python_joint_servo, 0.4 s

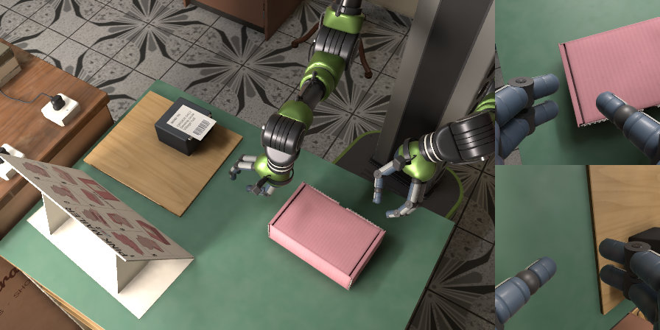R joints -18 22 84 -1 -98 94, 618 -143 904, 25 -61 -75, 10 -76 65, 34, tips 0 -26 146, 12 25 147, -12 25 147. L joints 5 -6 132 42 -101 74, 502 173 1008, 62 -2 -79, -22 -96 -15, 29, tips 0 24 145, 12 -23 147, -12 -22 146. Torso joints 658. Base. Camera 1075 354 1989, -38 -40 -83, -68 73 -4
right.servo_j([-0.317, 0.375, 1.465, -0.020, -1.711, 1.640])
right.gripper.move(0.034)
right.move_thumb(0.000, -0.026, 0.146)
right.move_index(0.012, 0.025, 0.147)
right.move_middle(-0.012, 0.025, 0.147)
left.servo_j([0.084, -0.100, 2.305, 0.739, -1.761, 1.294])
left.gripper.move(0.029)
left.move_thumb(0.000, 0.024, 0.145)
left.move_index(0.012, -0.023, 0.147)
left.move_middle(-0.012, -0.022, 0.146)
torso.move(0.658)
base.move(0.000, 0.000, 0.000)

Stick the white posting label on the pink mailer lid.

right.servo_j([-0.337, 0.285, 1.457, -0.390, -1.728, 1.633])
right.gripper.move(0.024)
right.move_thumb(0.000, -0.022, 0.145)
right.move_index(0.012, 0.022, 0.146)
right.move_middle(-0.012, 0.021, 0.146)
left.servo_j([0.229, -0.057, 2.333, 0.916, -1.751, 1.533])
left.gripper.move(0.030)
left.move_middle(-0.012, -0.023, 0.146)
